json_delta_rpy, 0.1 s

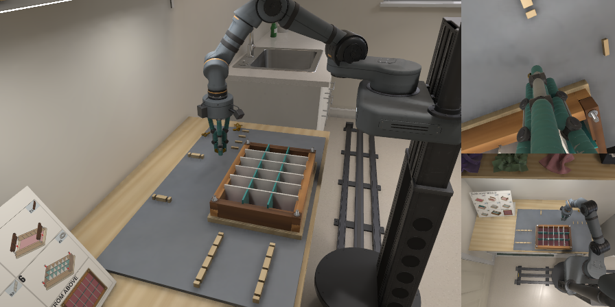R 590 149 72, 1 0 -100, 36 -93 0, 16. Base. Camera 205 1134 671, 29 -81 -50, -95 -31 -3

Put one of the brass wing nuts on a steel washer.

{"arm": {"position": {"x": -15.3, "y": 14.1, "z": 10.3}, "rotation": {"roll": 0.1, "pitch": 0.3, "yaw": 4.3}, "grip": 0.07}}
